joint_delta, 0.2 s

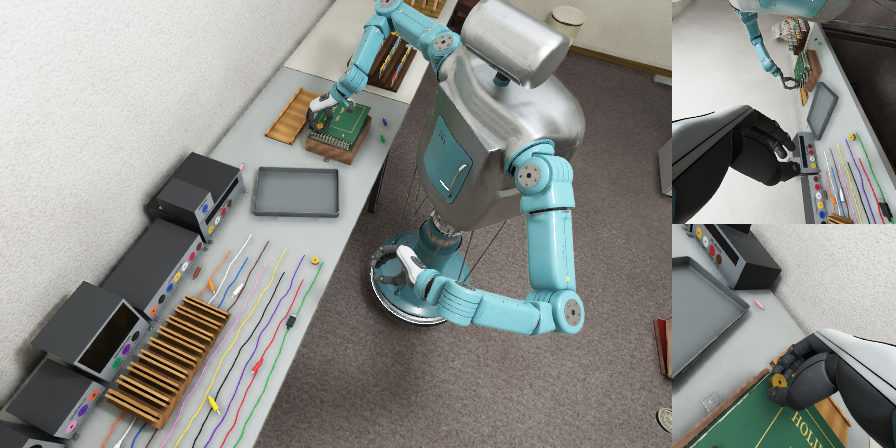R joints 66 85 -86 132 31 -66 89, 397 -383 128, -1 1 -100, 91 -41 -1, 18, tips 15 30 125, 24 62 126, 7 64 125. L joints 27 60 -1 107 114 -73 -94, 468 293 301, 60 -33 -73, 25 94 -21, 15, tips 15 -32 125, 24 -62 125, 6 -62 126. Torso joints 327. Base. Camera 730 643 1110, -22 -51 -83, -95 31 5

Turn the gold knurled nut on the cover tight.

R565410448486530285735485t501510498i499497499m500495498 L501500499500500500501500t500500501i500500500m500500500 B500500500
